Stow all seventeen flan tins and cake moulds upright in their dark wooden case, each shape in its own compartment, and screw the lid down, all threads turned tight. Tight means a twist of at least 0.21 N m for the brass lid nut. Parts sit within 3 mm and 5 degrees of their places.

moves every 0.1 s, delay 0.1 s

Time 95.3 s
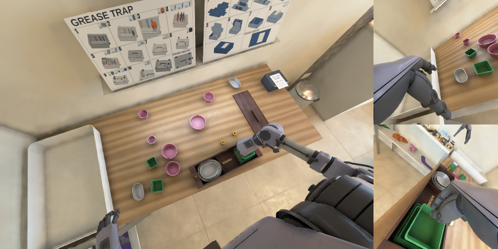C567 R574713294503600500410503457000t515540623i521552625m505552624r488543556l472540551e628621249 L432683214493599510551512415096t515512623i526395624m505394625r484394622l460398603e499627128 E469568

R500512500t504523490i499486494m500492496
R500506500
hold
hold
hold
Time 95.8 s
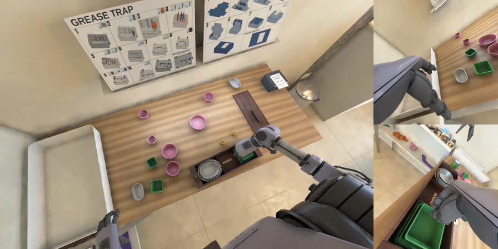C567 R574718294503600500410503457000t515540623i521552625m505552624r488543556l472540551e624626247 L432683215493599511551512415096t515512623i526395624m505394625r484394622l460398603e499627128 E469568

Rt503518493i499489495m500494497
R500500500t501506498i500496499m500498499
Rt500499500i500501500m500501500
hold
Ri500501500m500501500
Rt500500499i500501500m500501500
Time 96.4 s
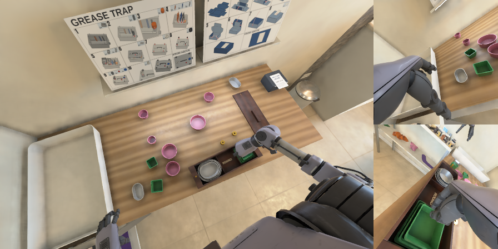C567 R574718294503600500410503457001t515537624i521553626m505553624r488543556l472540551e624626247 L432683214493599511551512415096t515512623i526395624m505394625r484394622l460398603e499627128 E469568

Rt500498500i500503500m500503500
Rt500494500i501508499m500506500r500499503l500499502
Ri501507500r500499505l500499504
Rt500497500m500504501r500499505l500499504
R500498500m500502501r500499506l500499505
